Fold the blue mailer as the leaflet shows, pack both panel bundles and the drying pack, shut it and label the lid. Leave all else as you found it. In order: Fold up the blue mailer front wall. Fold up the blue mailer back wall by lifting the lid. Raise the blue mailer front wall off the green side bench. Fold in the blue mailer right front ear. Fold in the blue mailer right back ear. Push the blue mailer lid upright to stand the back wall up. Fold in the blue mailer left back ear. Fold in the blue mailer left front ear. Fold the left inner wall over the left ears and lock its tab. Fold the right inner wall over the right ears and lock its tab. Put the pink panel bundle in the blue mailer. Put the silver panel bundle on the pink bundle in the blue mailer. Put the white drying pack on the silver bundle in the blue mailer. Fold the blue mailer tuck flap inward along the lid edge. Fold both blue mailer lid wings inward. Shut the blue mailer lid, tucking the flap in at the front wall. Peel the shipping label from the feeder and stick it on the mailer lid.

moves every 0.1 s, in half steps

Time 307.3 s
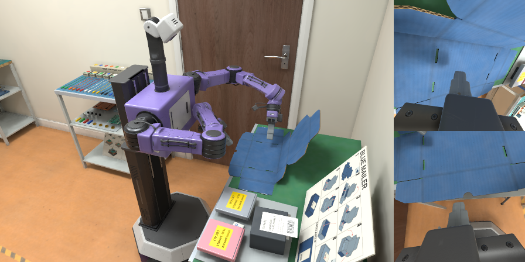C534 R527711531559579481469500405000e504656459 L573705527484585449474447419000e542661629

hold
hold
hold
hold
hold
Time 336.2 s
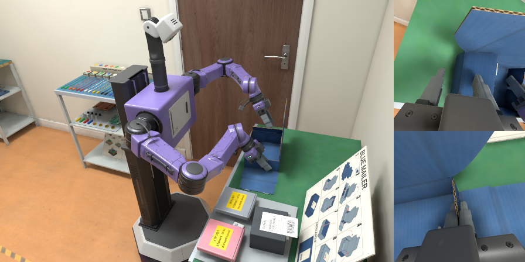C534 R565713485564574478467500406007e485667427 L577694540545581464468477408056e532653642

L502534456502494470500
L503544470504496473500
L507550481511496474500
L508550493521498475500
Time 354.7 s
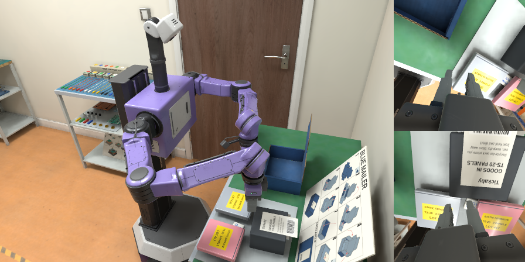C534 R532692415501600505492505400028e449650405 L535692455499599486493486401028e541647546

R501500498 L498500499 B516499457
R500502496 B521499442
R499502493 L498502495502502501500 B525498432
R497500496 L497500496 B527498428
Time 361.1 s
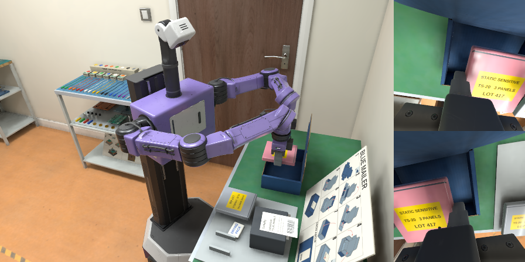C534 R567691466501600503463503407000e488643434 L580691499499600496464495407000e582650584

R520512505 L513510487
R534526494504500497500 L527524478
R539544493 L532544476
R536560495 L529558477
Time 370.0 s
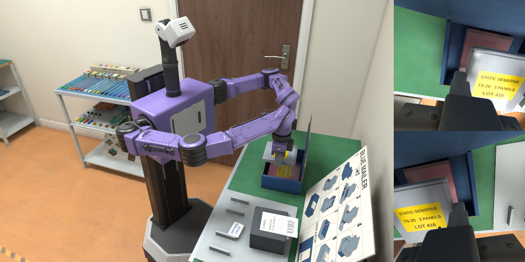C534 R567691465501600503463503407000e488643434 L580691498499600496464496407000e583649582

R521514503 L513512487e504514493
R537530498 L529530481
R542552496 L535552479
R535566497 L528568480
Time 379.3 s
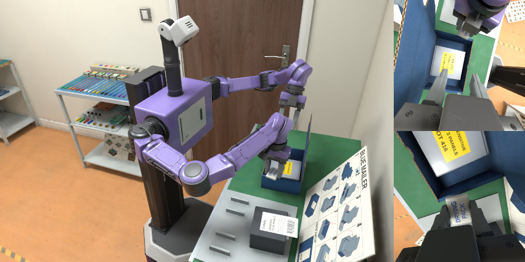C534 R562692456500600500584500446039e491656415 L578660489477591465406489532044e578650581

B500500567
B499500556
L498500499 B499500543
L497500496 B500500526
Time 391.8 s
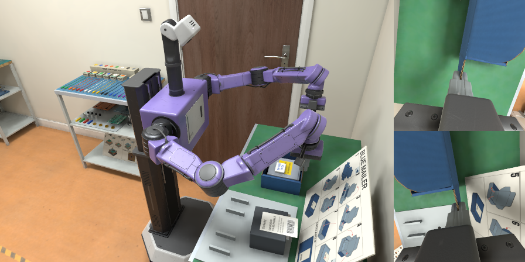C534 R582675440511597522593498463002e501654411 L608675504492597477407502537002e569647584

R496500503500516500500 L496500503500484500500
R494500504500530500500 L491500505500470500500
R490502506501542498500e479504483 L487500505500456500500
R487502509501550498500e478502480 L482500505500450500500e497496530
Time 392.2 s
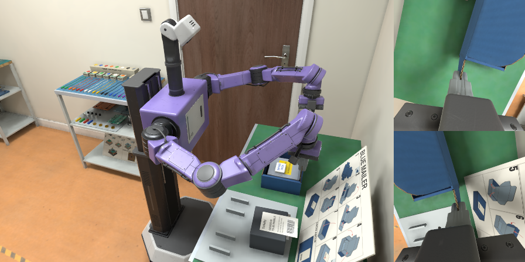C534 R581675441514597520587498450002e499654410 L607675505496597476403502523002e569646587

R486502511503552499500e478500480 L480500504500446500500
R485502513502554501500 L479500501499446502500
R487502513502554501500 L480500499499446502500
R488502514502556501500e483490485 L481500497499446502500
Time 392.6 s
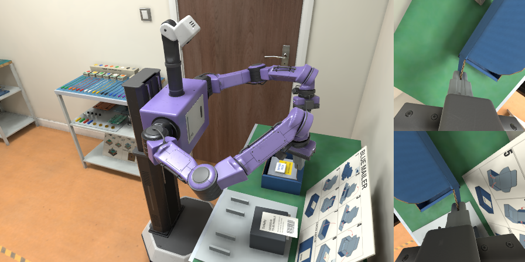C534 R579675443520597516570498428002e496654407 L604675505503597475400502496002e568646591

R488502514502554501500e488490488 L481500497499446502500
R490502515500554500500e491492491 L479500497499446502500
R490500515502554501500 L480500495499448502500
R492500516500554500500 L481500493499448502500
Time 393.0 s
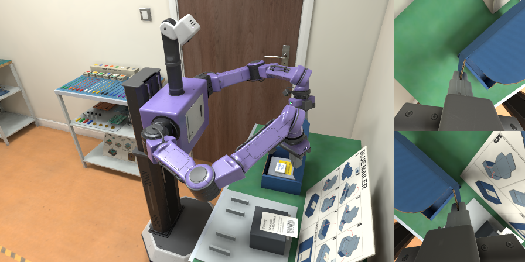C534 R577675445524597511547498412002e494652405 L601675505509597476405502468002e568643594

R494500517502554501500 L482500491499448502500e497482501
R494500517500554500500 L482500491499446502500e497480496
R496500518502554501500 L483500489499446502500e498484495
R496502518500554500500 L484500488499446502500
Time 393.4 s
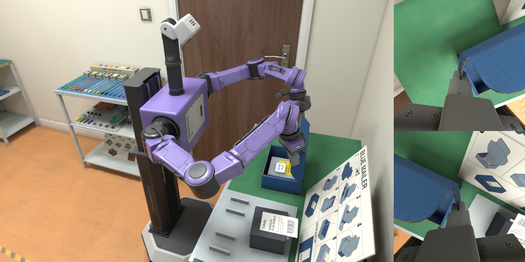C534 R576675448526596505521499402002e493649405 L599675503515597479418501443002e567640594

R497502519502554501500e509478509 L484500488499446502500
R498502517500554500500e511480510 L487500487498448499500
R500502518503554499500 L487500485498448499500
R500502518501554498500 L487500485498448499500
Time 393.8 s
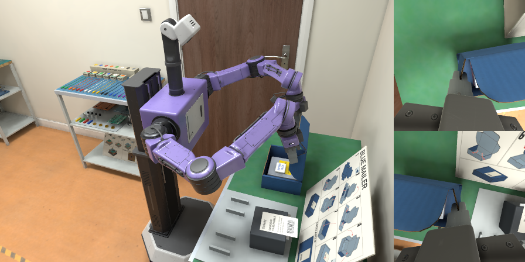C534 R576675450526596498493499400002e495646406 L597675502520597484436501423002e567636591

R502502519501554498500 L487502485496446498500
R499504520499552493500 L485502486496448496500e496478485
R492508521496546485500 L478508489491454487500
R483514521493540474500e490498493 L471512495486462475500
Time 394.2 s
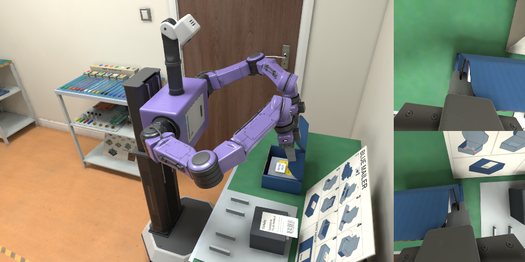C534 R576675453529595490468500405002e496642408 L594675500528595488458501409002e566632589

R475520519491532464500 L466518501483470467500
R471524519489524459500 L464524505479476461500
R467528517486516455500 L462528508478484458500
R467532517484510452500 L463532511479488456500e497510530
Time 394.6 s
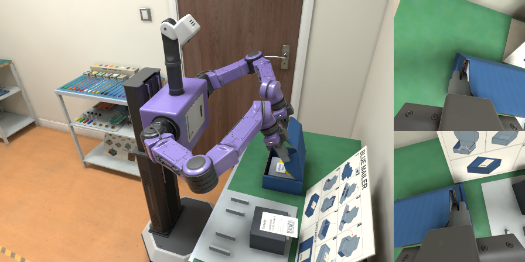C534 R572679456548586480457503410002e492643405 L589678500548586482469497405002e565631593

R466536514481508453500 L465536512480494454500
R466538514481504453500e479534483 L467540513480496454500
R469540514482504455500 L469542514482498455500
R470542512482502455500 L471544513482498455500
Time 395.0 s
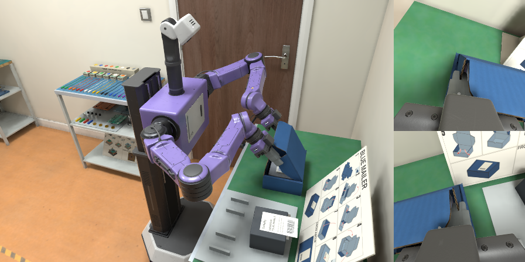C534 R567684458568568471456505410002e488648402 L584684502569568474469495405002e565634597

R475544510482502455500 L474546512482498455500e511534487
R478546509480502454500 L477548511480498454500e513544478
R480548508481502453500 L480550508480498454500
R483546507482500455500 L483550507481498457500
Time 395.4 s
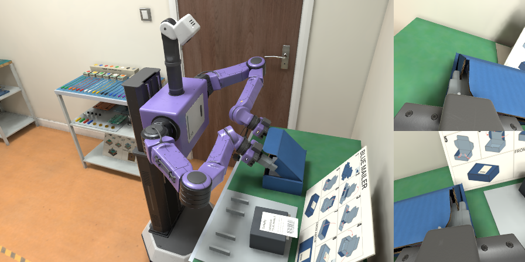C534 R564691460582545465458506410002e488655401 L581690503583545468468494406002e567640595

R488534505487500467500 L488538505486498469500
R494520504495500484500 L494522504492500485500
R500498500502500505500 L499502502502500505500
R504482497507498521500 L504486500510502521500
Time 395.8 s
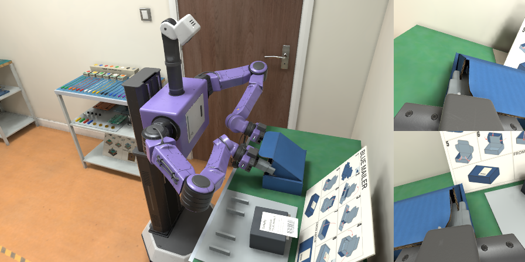C534 R563694460586536463459507409002e489659402 L580693504587536467467493406002e568644591

R509470495512498535500 L510474498517502533500
R512464495514498540500e491456491 L513468497518500540500
R515462492517500542500e496458496 L516464495519500543500e487466518
R517462493516502539500e498462499 L517464493515500541500e487466522
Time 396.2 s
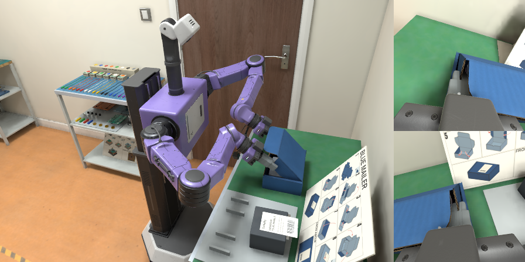C534 R564688459577555468459504409002e487653401 L582688503578555471468496406002e566637595

R514470494513502529500 L513474495511500532500
L508484497
hold
R503496499
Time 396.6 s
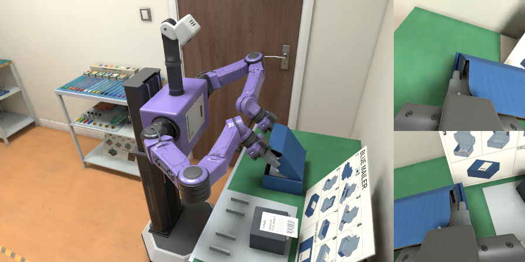C534 R565686459571564470458504409002e487649401 L583685503572564473468496405002e565634597

hold
hold
hold
hold
R500498500501502498518 L500500500499500502518
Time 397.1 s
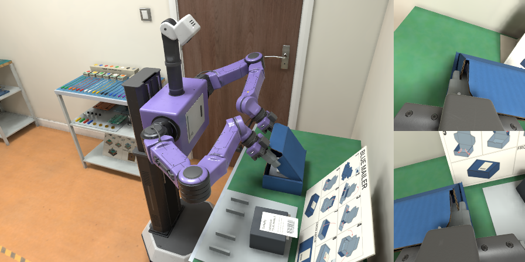C534 R566686459570565470458504409004e487649401 L583685503572564473468496405003e565634597

hold
R500500500
hold
R480492499498498504500 L487490513504502502500
R447474498497494510500 L463474538509506504500
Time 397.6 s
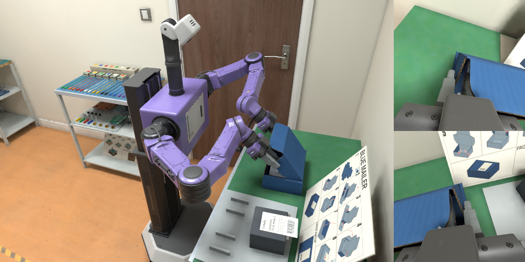C534 R565685459570564470457505410020e487649401 L583685503571565473468495405020e565634598

R425462476496484522500 L464466569519514512500
R420460440492472538500e398480458 L490468598530526520500e454506616
R440456428487460549500e399484461 L527476594537540525500e450528625
R469446445481448553500e434480476 L561486561536556527500
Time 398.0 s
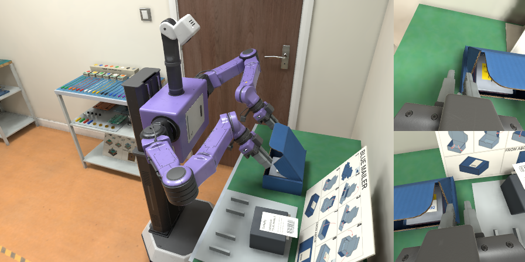C534 R555680453563573475467496406020e475645396 L580681514564573474458504409020e560634611

R494432477478440549500e485468499 L580490519530568526500
R508418506477434547500e524458514 L589490486522576522500
R514412522476432544500e549452527 L589488468516578521500
R514408529474430543500 L588488461514580521500
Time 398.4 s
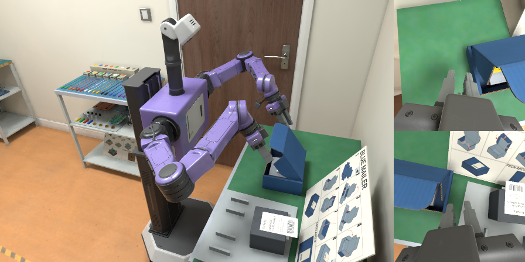C534 R554669451550585483501480402020e475640397 L592679515542584467428509431020e558638617

R517410533475428541500 L587488458514580521500
R519412534475428541500 L587488458515582519500
R530424544479428539500e575450555 L584490457513582518500e542510407
R545446558483426539500e590464567 L579492454512582517500e543512390
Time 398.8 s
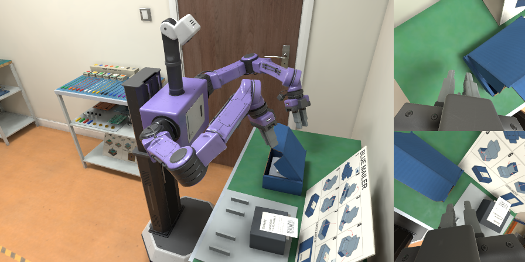C534 R557656456536593488541473413020e484632403 L605678509517591462406504466020e563639607

R562470573489424537500e602482577 L557502434504580515500e540520379
R575488584491424536500e607494591 L525518405495578511500e533528378
R581498589494424535500e608500602 L491534377484574505500e525538381
R583498590495424533500e603502616 L469542360479570503500e516546381
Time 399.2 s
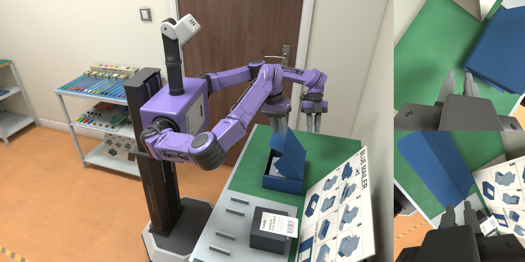C534 R567652467521598493576480438020e500629416 L611679498494591460400496506020e569642589

R569500577497434528500 L453548356476560499500e511548387
R546502552 L439552361478548500500e502550405
L443548385481532497500
L458532423487518498500
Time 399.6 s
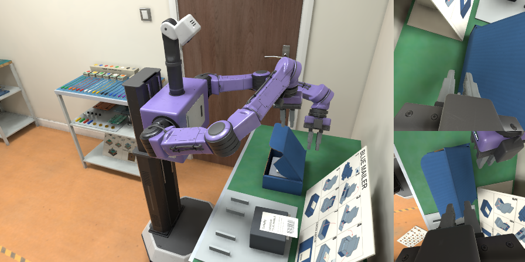C534 R576652476510599496592490462020e510629429 L604687477481586453406498534020e570649573

R501500503
hold
hold
R502500501500500500500
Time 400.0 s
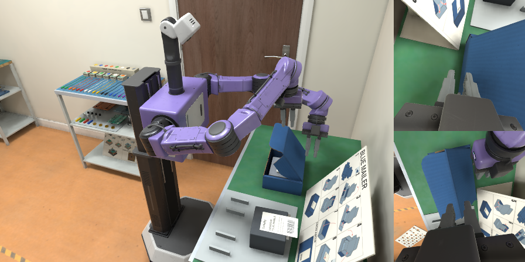C534 R576652477510599496592489462020e511629429 L601689472480585451407499537020e570651571

hold
R499508497500500500532 L496506500500500500480
R501526498 L495520502
R501542498 L491534505
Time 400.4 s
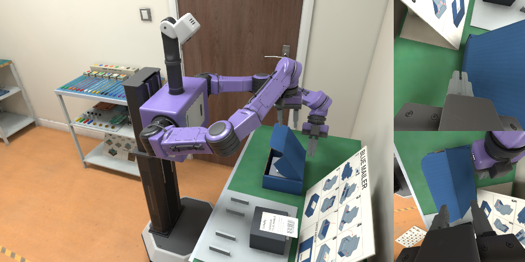C534 R576653477510599497592490462052e511630429 L601689472480585451407500537000e570651571

R501554498 L489542504
R498558499e502544483 L487546503
R493558501 L489546504
R485558504500498500500 L489540504
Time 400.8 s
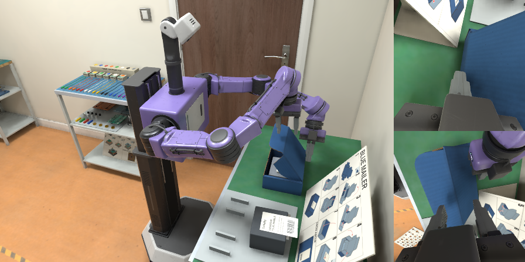C534 R576661476510599496592490462052e511635426 L599696473480585451407500537000e570654573

R478554509501498503500
R471552513
R470552512500500504500 L497512501
R470554512e493530483
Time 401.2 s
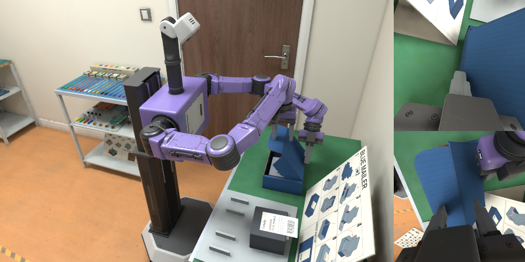C534 R572669478509600497592490463052e510640424 L599698473480585450407500537000e570655574

R471556510502500505500e493534483
R476558508501500503500e493540483
R484558505501500498500e494540486
R493560501496500494500e496548489
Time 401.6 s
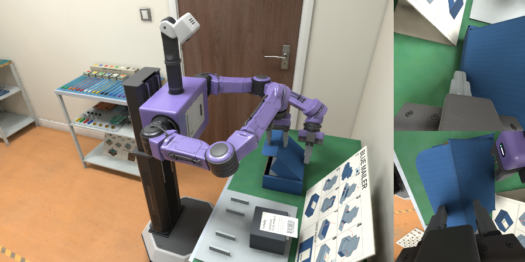C534 R568677480508600497592492463052e510645421 L598698473480585450407500537000e570655574

R504560497495500487500e495548488
R514560494493500483500e494550490 Le499502502
R520560492492500480500e493552492
R517558493493500483500 Le498510499
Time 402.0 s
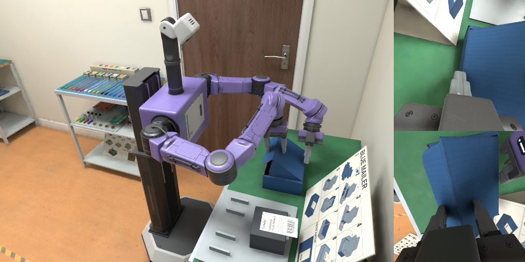C534 R569686479514599495592485463053e509652420 L598698473480585450407500537000e570655574

R509550495
R496542500499500497500
R487536505502500505500
R481532506504500511500
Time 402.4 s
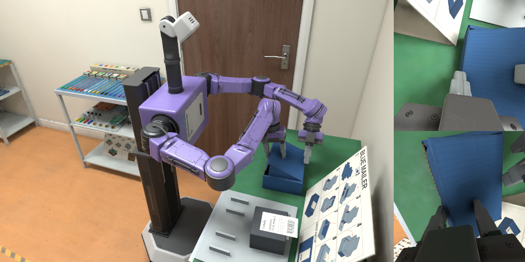C534 R568692479519598493591480464054e508656419 L598698473480585451407500537000e570656574

R473532509505500516500
R470538512507500517500
R470548512507500517500
R470558512507500517500e497534501
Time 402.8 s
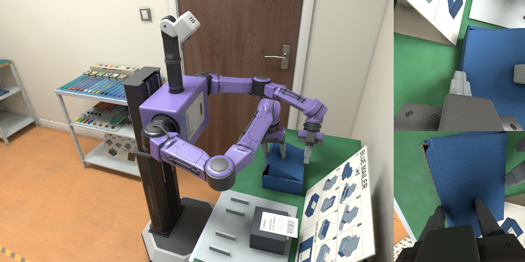C534 R568692480518598494591481463060e507656418 L598698473479584450407499537000e570656574

R470570512
R501500498500500500500 L501500498500500500500
hold
hold
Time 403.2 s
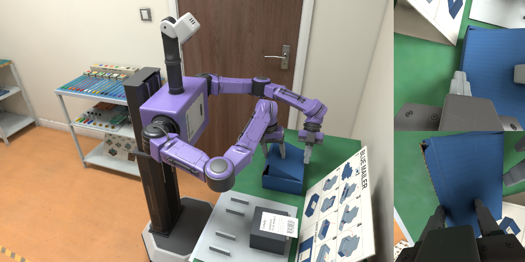C534 R568692480522597492590476464057e507656418 L598698473479584450407499537000e570657574

hold
hold
hold
hold
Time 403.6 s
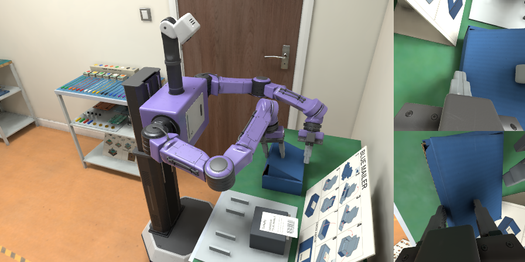C534 R568692480520598493591478464054e507655418 L598698473479584450407499537000e570657574

R497504501502500505496
R497500501502502505500
R498496499
R501496498502502505500
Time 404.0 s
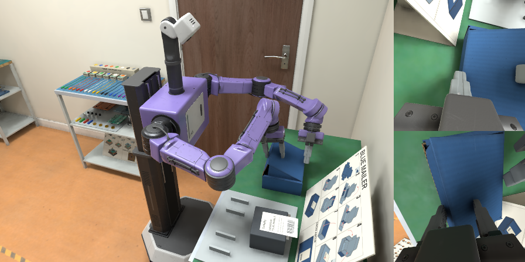C534 R568691480519598493591480463053e507655418 L598698473479584450407499537000e570656574

R506496496
R512498495
R515498492
R515500492
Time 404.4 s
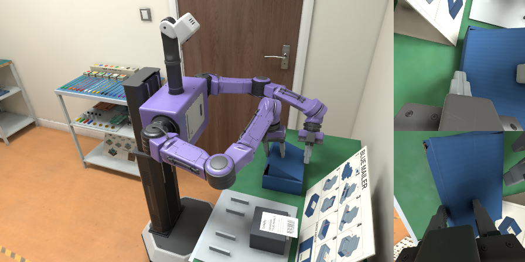C534 R568691479517598494591482463051e508654419 L598698473480584450407500537000e570657574

hold
hold
R506500496
hold
hold
